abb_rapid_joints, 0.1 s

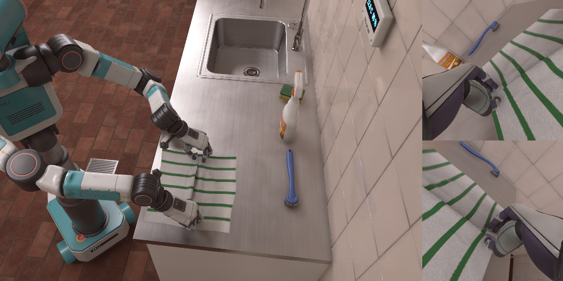R joints 77 -16 -88 35 71 -44 10, 626 243 14, 2 2 -100, 71 70 3, 21, tips 15 32 120, 24 68 123, 6 68 122, -8 31 78, -18 32 70. L joints 5 46 0 119 16 -94 59, 450 418 14, 2 1 -100, -70 -71 -2, 20, tips 15 -32 121, 23 -67 123, 6 -67 122, -8 -31 77, -18 -32 70. Torso joints 450. Camera 1073 -14 1052, -49 39 -78, 62 78 0
T_ROB_R: MoveAbsJ [77.2,-16.0,-87.9,34.9,70.7,-43.6,9.9], vmax, fine, tool0;
T_ROB_R: g_MoveTo 21.2;
T_ROB_R: Set_thumb [15.2,31.7,120.3];
T_ROB_R: Set_index [23.6,67.8,122.8];
T_ROB_R: Set_middle [6.1,68.0,122.2];
T_ROB_R: Set_ring [-8.4,31.5,77.9];
T_ROB_R: Set_little [-18.5,32.2,70.3];
T_ROB_L: MoveAbsJ [5.4,46.3,-0.4,118.7,16.4,-94.3,59.2], vmax, fine, tool0;
T_ROB_L: g_MoveTo 19.6;
T_ROB_L: Set_thumb [15.3,-32.1,120.5];
T_ROB_L: Set_index [23.3,-66.6,122.8];
T_ROB_L: Set_middle [6.0,-66.9,122.2];
T_ROB_L: Set_ring [-8.3,-30.8,76.8];
T_ROB_L: Set_little [-18.4,-31.8,69.6];
Set_torso [449.9];

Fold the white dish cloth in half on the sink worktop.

T_ROB_R: MoveAbsJ [76.8,-16.4,-87.9,34.1,70.9,-43.5,9.3], vmax, fine, tool0;
T_ROB_R: g_MoveTo 6.7;
T_ROB_R: Set_thumb [16.2,42.7,117.3];
T_ROB_R: Set_index [22.6,61.8,121.8];
T_ROB_R: Set_middle [6.1,62.0,120.2];
T_ROB_R: Set_ring [-8.5,30.6,73.7];
T_ROB_R: Set_little [-16.5,31.2,66.3];
T_ROB_L: MoveAbsJ [5.1,46.0,-0.6,118.4,15.9,-93.7,59.4], vmax, fine, tool0;
T_ROB_L: g_MoveTo 2.5;
T_ROB_L: Set_thumb [16.1,-43.2,117.7];
T_ROB_L: Set_index [22.5,-61.1,122.0];
T_ROB_L: Set_middle [6.0,-59.9,120.2];
T_ROB_L: Set_ring [-8.3,-30.0,73.7];
T_ROB_L: Set_little [-16.6,-31.2,66.4];
